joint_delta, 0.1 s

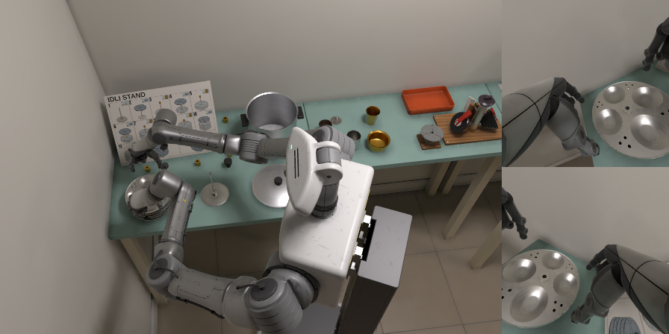R joints 41 24 -14 66 47 -66 -8, 784 -256 112, -7 16 -98, 91 40 0, 61, tips 10 -2 134, 16 104 135, 7 47 80, -11 43 71. L joints 60 6 -75 70 21 -84 113, 703 -99 111, 9 -14 -99, -87 -50 0, 60, tips 10 1 134, 17 -103 135, 7 -47 80, -11 -43 71. Torso joints 900. Base. Camera -28 572 1564, 24 -54 -81, -94 -35 -5

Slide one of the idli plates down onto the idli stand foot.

R497489494471498529484499t500500501i500500500m500500500r500500501 L489486490460489532503499t500500500i500500500m500500500r500500501
